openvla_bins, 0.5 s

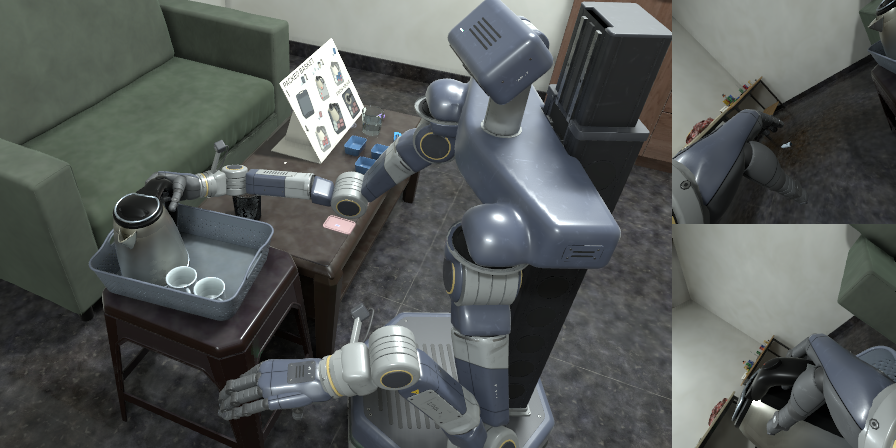R -428 -64 1284, -32 46 -83, -93 -30 19, 32, tips 5 -15 121, 18 30 94, 6 33 74, -9 29 69, -17 32 96. L -113 280 871, -43 69 58, 90 33 28, 96, tips 15 12 123, 21 -106 124, 4 -106 125, -13 -107 122, -28 -104 102. Base. Camera 1477, 3 -77 -64

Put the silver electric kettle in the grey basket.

130 131 151 128 128 128 84 128 128 128 128 128 128 128 129 127 128 129 127 128 128 128 128 128 128 128 128 128 255 128 128 128 128 128 128 128 128 128 128 128 128 128 128 128 128 128 128
